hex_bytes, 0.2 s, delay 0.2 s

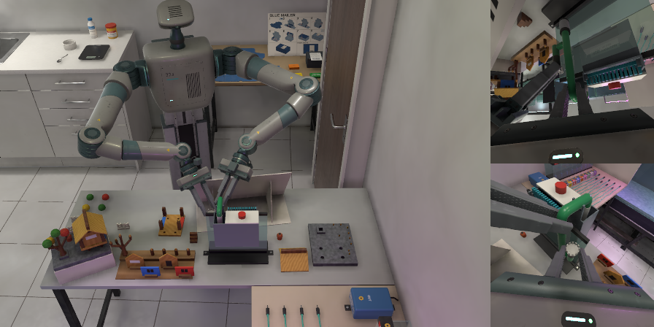R -168 1277 1272, 42 71 -56, -79 -1 -61, 33. L -122 1219 1260, -42 51 -75, 87 1 -49, 18. Base. Camera 1491, -1 63 77, 100 2 0

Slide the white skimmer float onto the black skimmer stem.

7FF7FC8068008008009C4800800800800800800FFF800800800
